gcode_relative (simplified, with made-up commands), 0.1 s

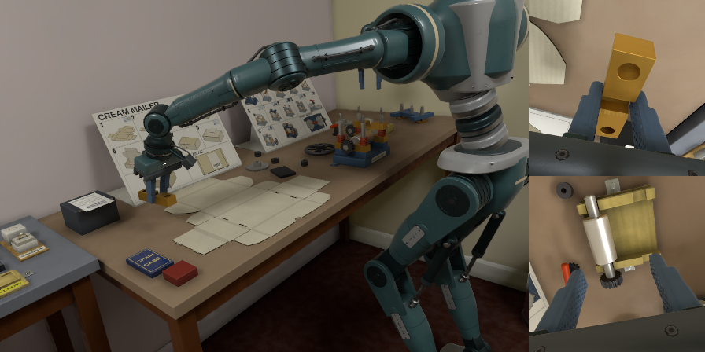R 544 -250 197, -1 0 -100, -98 -21 1, 63. L 370 763 98, 32 10 -94, -28 96 0, 29. Base. Camera -590 1083 471, 78 -53 -34, -59 -80 -10

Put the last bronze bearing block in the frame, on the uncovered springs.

T2 G91 G1 X0.0 Y0.0 Z0.0 A0.0 B0.0 C0.0 S0.0
M100 (base) 6.3 -7.5 2.4
